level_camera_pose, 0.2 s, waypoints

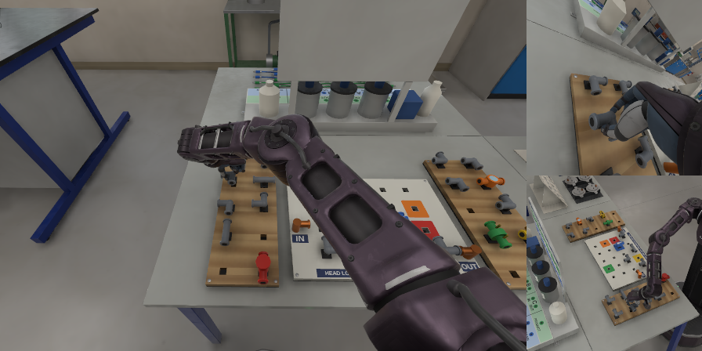R -93 520 486, 0 100 0, 71 0 70, 14, tips 13 20 104, 12 55 106, 5 37 59, -9 34 53, -18 33 48. Base. Head -15 47. Camera 574, 0 74 68, 100 0 0
R477630371500600500571500570014t500500500i500500500m500500500r500500500l500500500 B500500500 E500500

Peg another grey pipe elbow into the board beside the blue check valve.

R499620367500600500541500591000t500504500i500496500
